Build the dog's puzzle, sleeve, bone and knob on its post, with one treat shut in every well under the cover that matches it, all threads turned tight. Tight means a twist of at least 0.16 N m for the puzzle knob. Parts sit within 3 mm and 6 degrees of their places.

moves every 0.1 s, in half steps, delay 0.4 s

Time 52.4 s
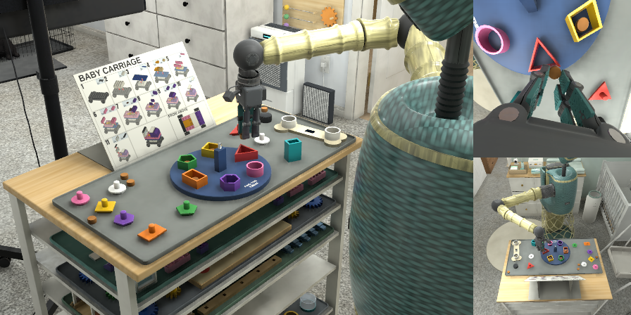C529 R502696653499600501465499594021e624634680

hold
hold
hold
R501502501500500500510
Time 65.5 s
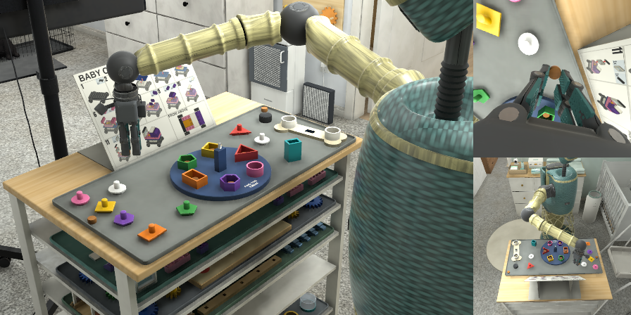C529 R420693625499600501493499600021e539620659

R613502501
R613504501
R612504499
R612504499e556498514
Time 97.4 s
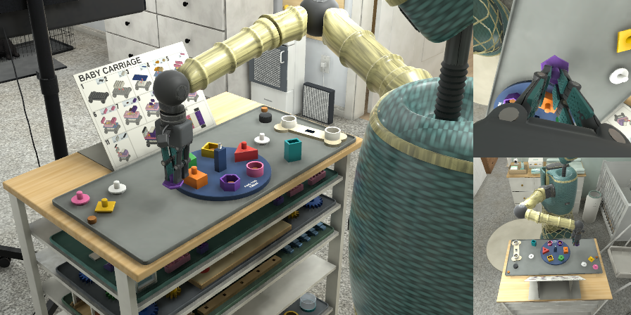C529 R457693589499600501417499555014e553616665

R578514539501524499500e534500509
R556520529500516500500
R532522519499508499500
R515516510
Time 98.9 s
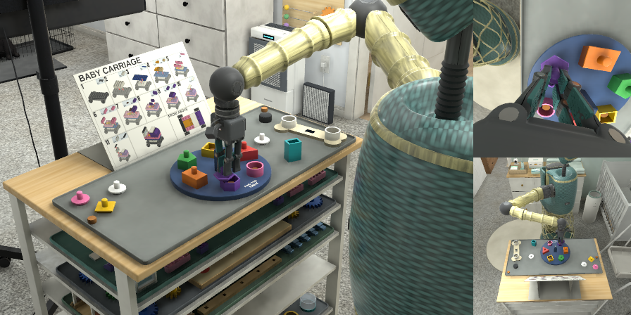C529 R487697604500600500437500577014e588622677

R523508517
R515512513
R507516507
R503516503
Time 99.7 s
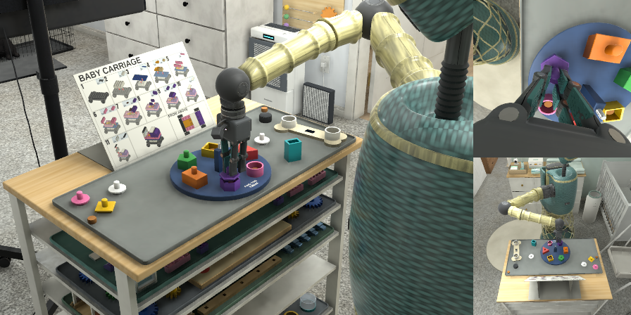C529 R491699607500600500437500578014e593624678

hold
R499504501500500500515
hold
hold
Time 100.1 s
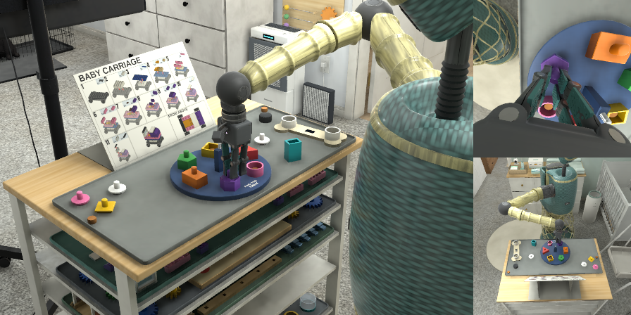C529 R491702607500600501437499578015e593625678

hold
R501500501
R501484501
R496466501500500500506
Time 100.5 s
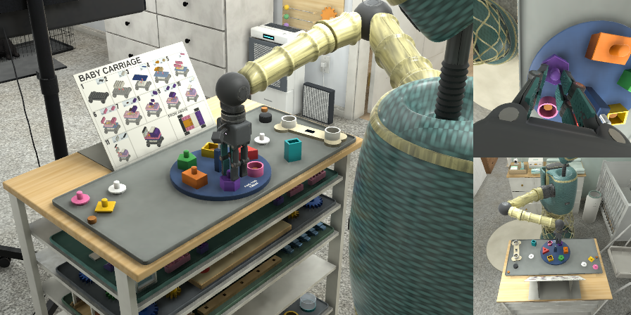C529 R491702607500600501437499578029e592625678

R470454496
R444454488
R420468481
R407484477e363460458
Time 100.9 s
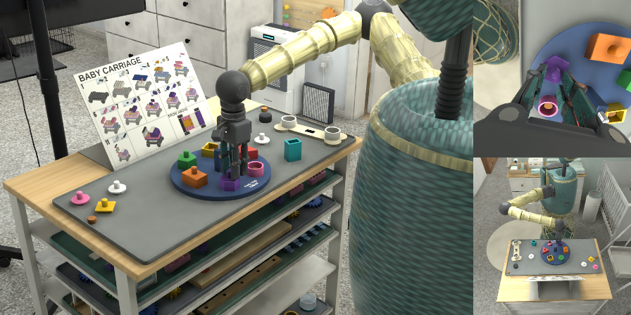C529 R491699607500600501437499578033e593624678

R403494475e362470454
R400500478
R401502477
R400502475
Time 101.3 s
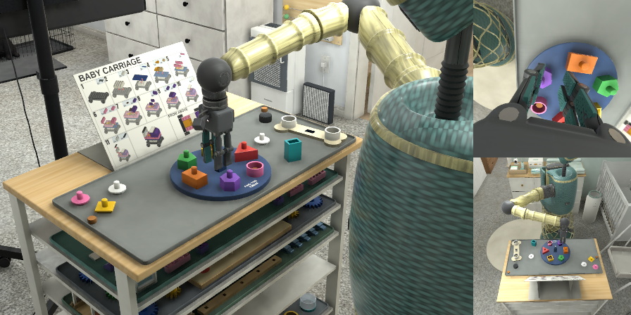C529 R478691603500600501437499578036e582618675

R401504477
R401504477
R401502477
R401502477e384498426
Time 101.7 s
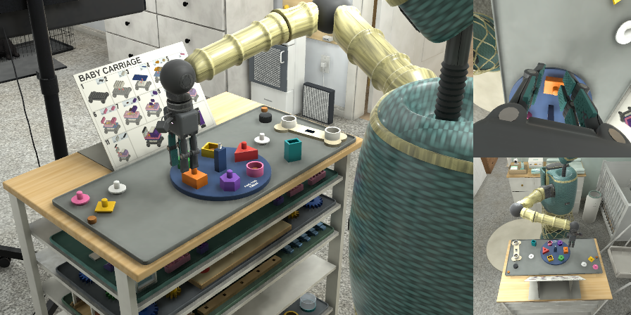C529 R456690598501600501437500578036e561615668

R401508477500500503500
R405516478
R415530480
R428540484
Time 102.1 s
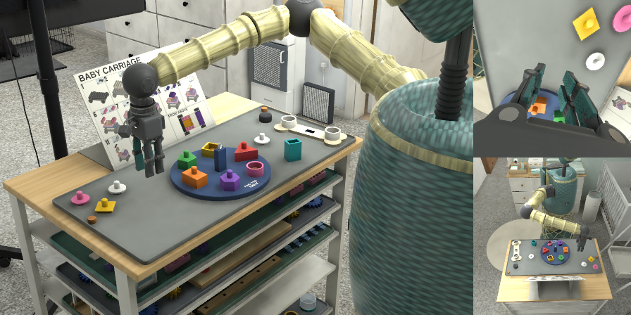C529 R437690593501600500437500578036e542614658

R456544493
R482538498
R497524503
hold
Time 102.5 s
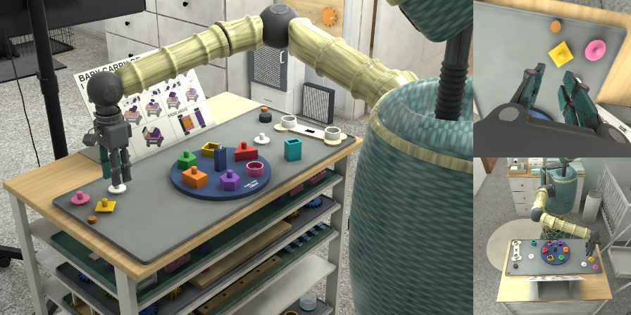C529 R414694587501600500437500578036e525618647

hold
hold
hold
hold
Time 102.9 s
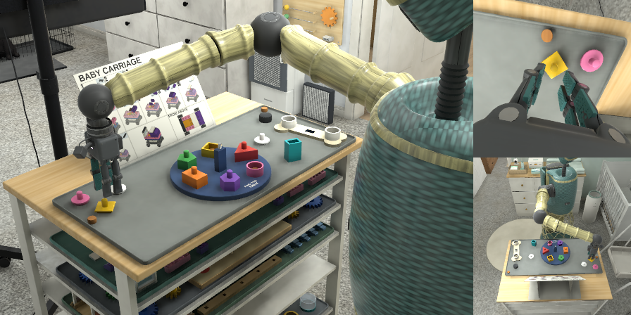C529 R410700586500600500437500578036e519622643

R503502503
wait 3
R503512503
R504526501
R504542501
R501548501
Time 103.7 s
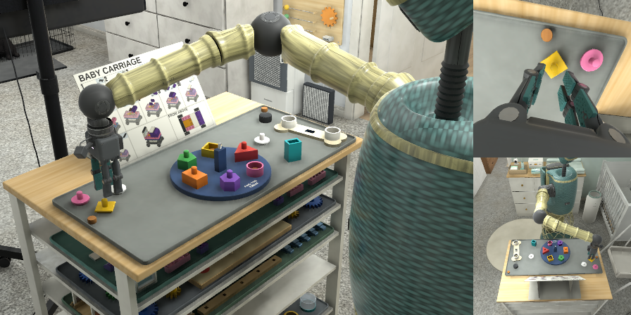C529 R410700587500600501437499578036e520622644

R501536501
R501518501
hold
hold
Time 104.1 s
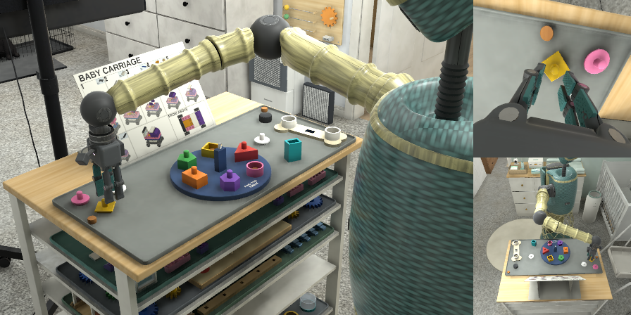C529 R410707587500600501437499578036e519624644

R501500501500500500464
hold
hold
hold
hold
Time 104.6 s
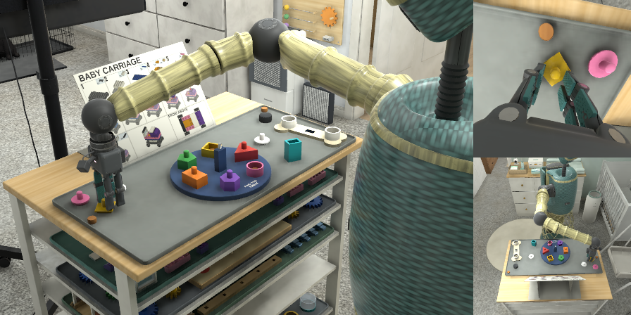C529 R410710587500600501437499578036e519626644

hold
R501502501
hold
R501498501
R501484501
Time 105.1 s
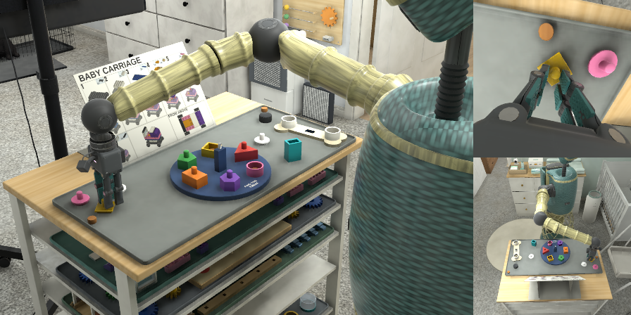C529 R410710587500600501437499578015e519626644

R503462503
R510436510500502500500
R520420520500504500500
R537424540500506500500
R553440557500508500500
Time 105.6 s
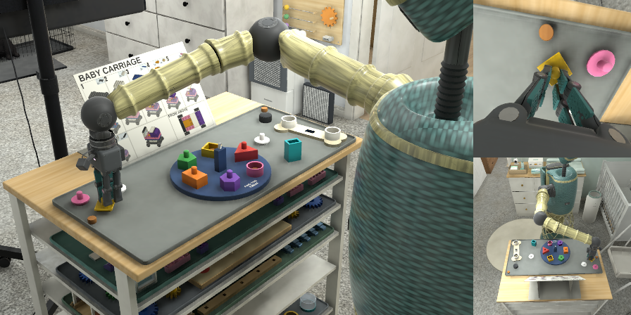C529 R410707587500600501437499578014e519626644

R565462571499512499500e542476526
R570482577499514499500
R572496578499514499500
R573500577499512499500
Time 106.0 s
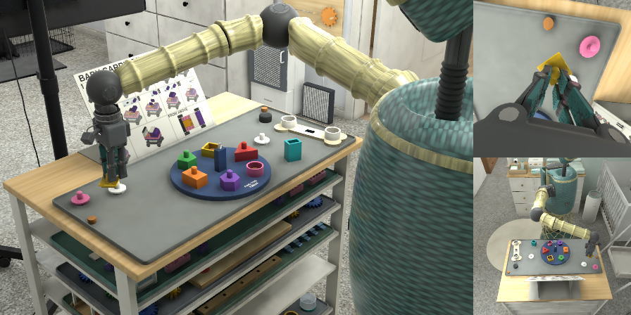C529 R416692592499600501440498580014e525618647

R574502578501512499500
R574502578501514499500
R573502577499514499500
R572500578499512499500e552498522
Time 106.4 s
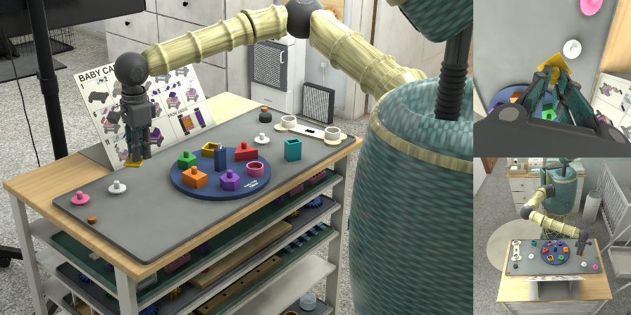C529 R431687608499600500448499586014e542616659

R572502578500512500500e552498519
R573504577500514500500e552498516
R572506575500514500500e551502514
R572512575501512499500
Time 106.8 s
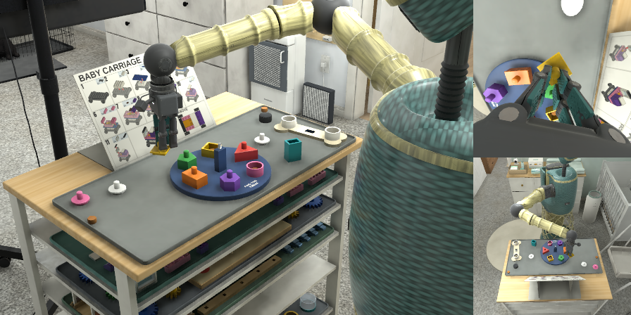C529 R447687625499600500457499590014e561616668

R563526570500512497500
R553540560499510499500
R534544537500506500500
R517538517
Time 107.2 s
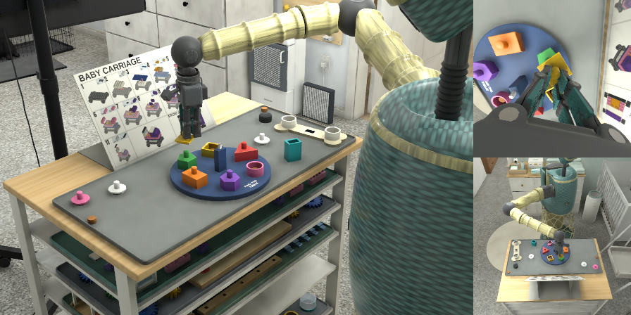C529 R462688641499600501466499594014e580620675

R504522504
hold
hold
hold
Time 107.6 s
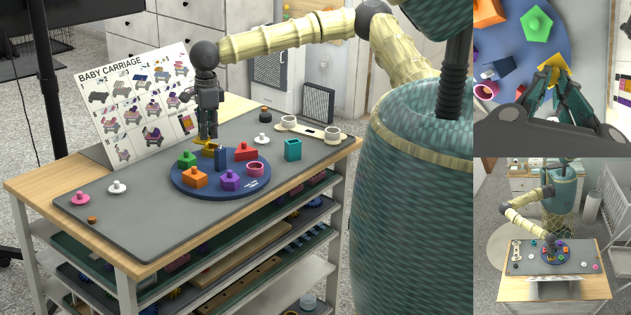C529 R472695652499600500472500596014e592625678

hold
hold
R500502500
R499502499
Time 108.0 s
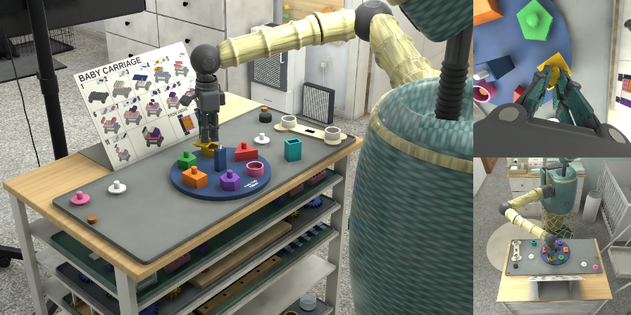C529 R472697652500600501472499596014e592626678

hold
hold
hold
R518502507
R532504510
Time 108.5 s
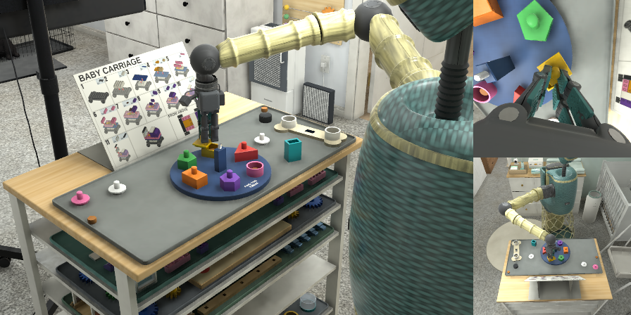C529 R472698652500600501472499596014e592626678

R532506510
R521510507
R510514504
R503514503
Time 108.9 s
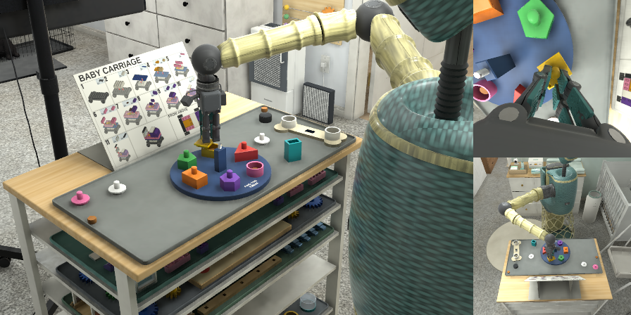C529 R474698652500600501472499596014e593626679

R501516501
R501516501
hold
hold
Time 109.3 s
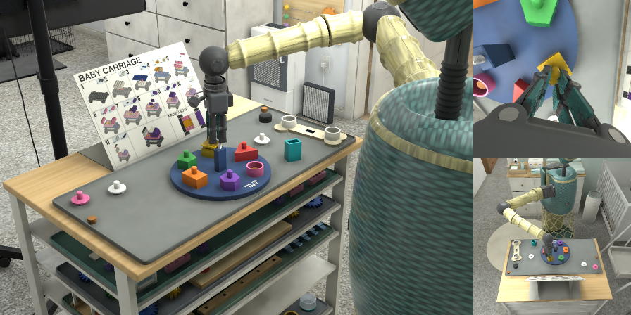C529 R478700653500600501472499596014e598627679

R501506501500500500515
hold
hold
hold
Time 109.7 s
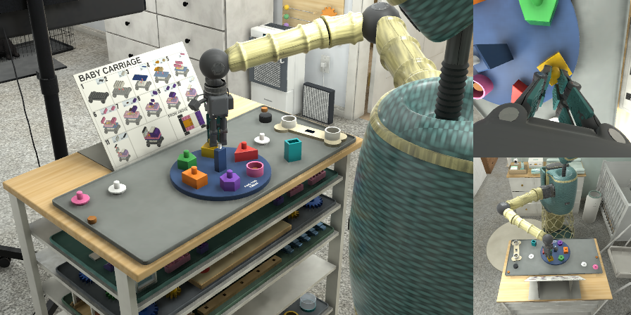C529 R478701653499600501472499596014e598628679

R500498500
R499482501
R493462499500500500506
R469452480
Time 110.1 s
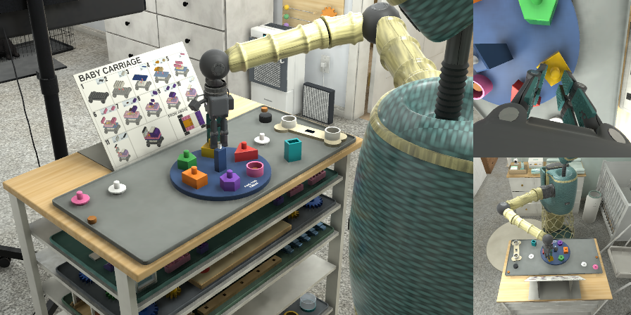C529 R478702653499600501472499596029e598628679

R444454460e411456481
R423470447e384458474
R413486440e373462468
R411498439
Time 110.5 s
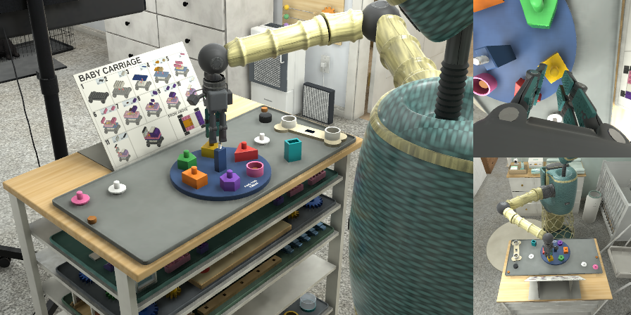C529 R477696653499600501472499596035e598626679

R408500439
R410502437
R411502439
R410502440
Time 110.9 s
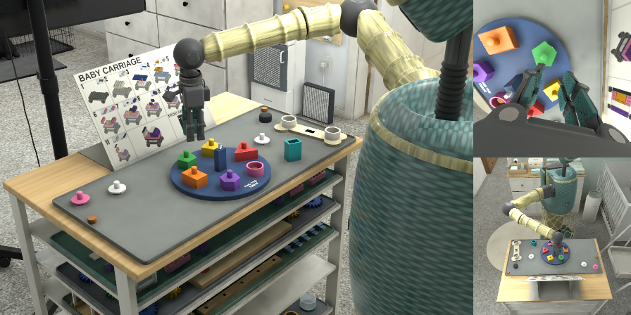C529 R460690641500600501472499596035e581621676

R410502440
R410502437
R410502437e380494424
R411500439
